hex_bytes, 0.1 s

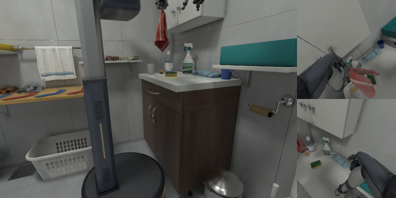R 240 -263 894, -17 91 39, 83 -8 55, 72, tips 15 -12 123, 15 106 124, 6 44 75, -10 40 67, -21 39 59. L 117 -353 1230, 9 100 2, -97 9 -23, 0, tips 16 -39 107, 19 -50 108, 7 -45 62, -10 -43 56, -22 -42 51. Base. Camera 1000, -1 26 97, 100 3 0

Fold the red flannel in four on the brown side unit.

800800800800800800420800800800800800800800800800800800800800800800800800800800800800FFF800800800800800800800800800800800800800800800800800800
